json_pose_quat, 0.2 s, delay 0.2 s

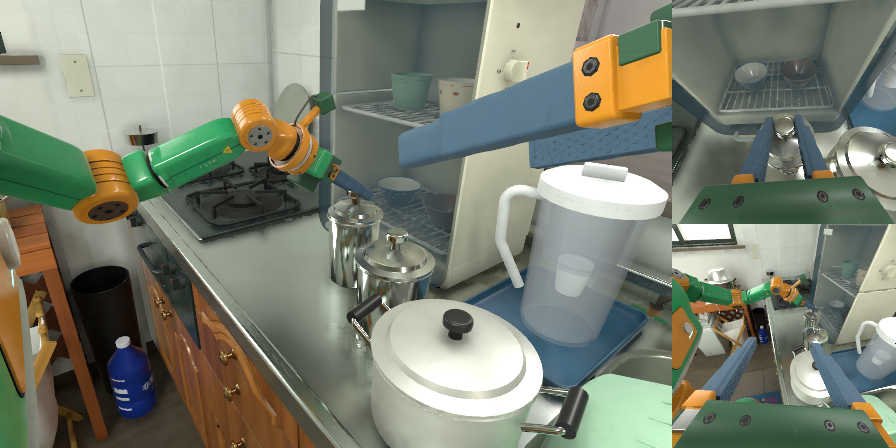R 355 -135 1211, 17 90 -40, 97 -23 -10, 80. L 585 247 1023, 82 4 -57, 5 -100 0, 30. Camera 159 -257 1265, 55 72 -42, 80 -59 2
{"right": {"position": [0.355, -0.135, 1.211], "rotation": [0.371, -0.674, -0.497, -0.401], "gripper": 0.080}, "left": {"position": [0.585, 0.247, 1.023], "rotation": [0.010, -0.885, -0.024, -0.465], "gripper": 0.030}}

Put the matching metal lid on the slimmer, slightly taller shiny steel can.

{"right": {"position": [0.356, -0.135, 1.210]}, "left": {"position": [0.586, 0.247, 1.020], "rotation": [0.008, -0.888, -0.024, -0.459], "gripper": 0.058}}
